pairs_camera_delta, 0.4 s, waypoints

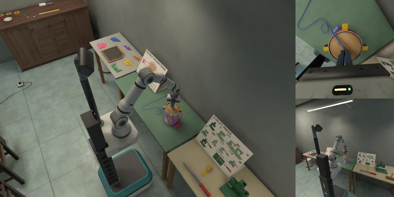R 224 61 1913, 0 66 75, 98 13 -11, 3. Base. Camera 1718, -2 -65 -76

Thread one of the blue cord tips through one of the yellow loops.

position x=+22 y=+44 z=-29 rotation rx=-0.2 ry=+11.5 rz=+24.4 grip=-3 | base forward=+0 left=+0 turn_left=+0.0
